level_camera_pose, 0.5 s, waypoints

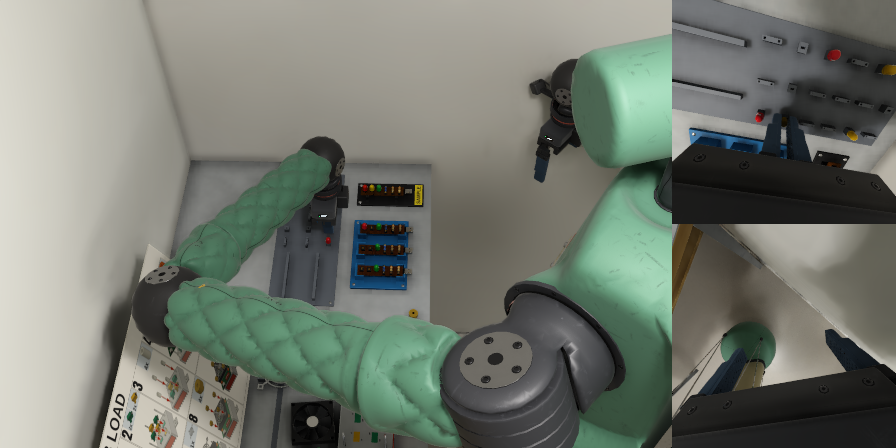R 363 1381 1161, -1 100 0, 68 1 74, 110. L -103 1480 1088, 0 100 0, 8 0 100, 9. Base. Camera 2359, -5 80 59, 100 6 0
R591845540499600500568501574110 L474870522500600500508500600009 B500500500

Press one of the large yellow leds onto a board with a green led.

L475867522500600500508500600006
